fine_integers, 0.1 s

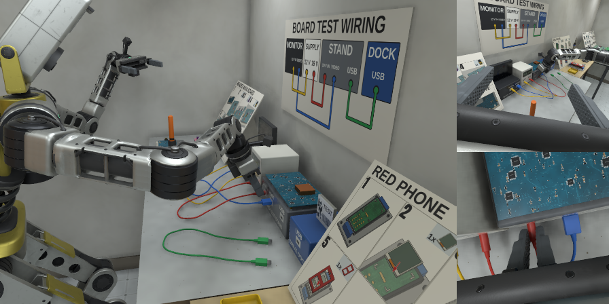R 579 -255 54, 41 -13 -90, -31 -95 0, 11. L 444 298 359, 34 -94 -7, -93 -33 -13, 110. Base. Camera 86 -961 480, 46 82 -34, 87 -49 0
57946,-25528,5429,29595,-4644,6732,1076,44364,29776,35947,14769,-11827,15097,11000,0,0,0

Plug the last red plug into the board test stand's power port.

57780,-25435,5433,29650,-4658,6616,2576,44332,29792,35952,14767,-11827,15101,11000,7,-2,1
